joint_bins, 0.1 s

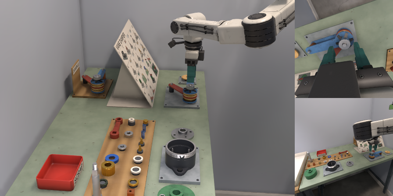R joints -79 82 101 110 -79 -82 138, 695 156 984, 0 0 -100, -16 99 0, 48. Torso joints 515. Base. Camera 326 1598 1603, 33 -84 -44, -93 -36 0

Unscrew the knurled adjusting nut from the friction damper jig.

129 126 132 125 131 130 139 130 128 128 128 128
